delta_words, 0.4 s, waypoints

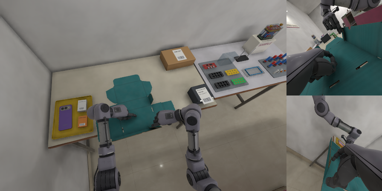R 128 757 224, -28 96 6, -95 -27 -13, 33, tips 15 13 124, 23 80 126, 5 44 74, -11 40 66, -27 37 60. L -68 819 283, 23 97 7, -93 24 -28, 0, tips 32 -78 95, 26 -110 122, 5 -40 64, -11 -38 59, -27 -36 54. Base. Camera 1634, 5 88 48, 100 -5 0

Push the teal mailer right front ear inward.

R right 21 up 42 near 8 tipnear 1 cw 4 tipleft 3 open 1t500501500i500500500m500500500r500500500l500500500 L down 10 near 5 tipnear 1 tipleft 2t500500500i499513503m500500500r500500500l500500500
